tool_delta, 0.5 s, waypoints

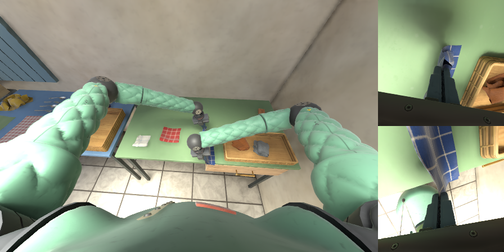R 99 775 331, 33 94 -2, 94 -33 -6, 2. L 115 774 582, 33 95 -2, 94 -33 -6, 2. Base. Head 0 52. Camera 1666, 0 79 61, 100 0 0

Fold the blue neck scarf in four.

R499489504496500500498 L500490504497500500498 B500500500 E501500
